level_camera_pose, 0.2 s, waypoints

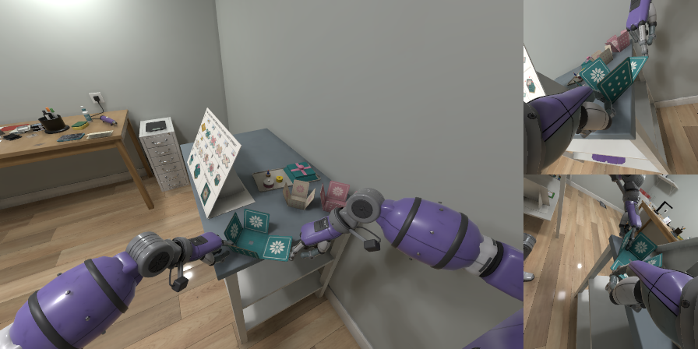R 150 516 302, 10 99 -1, -98 10 14, 0, tips 32 78 95, 29 110 121, 5 40 64, -10 37 59. L -131 542 293, 11 99 3, -60 9 -79, 0, tips 32 -78 94, 29 -110 121, 5 -40 64, -9 -37 59. Base. Camera 544, 0 60 80, 100 0 0
R538629325510599499402510514000t500500500i500500500m500500500r500500500 L467636323511599503440509421000t500500500i500500500m500500500r500500500 B500500500

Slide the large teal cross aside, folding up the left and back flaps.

R536628326511599499402511514000 L467637323509600501440507420000i499507503
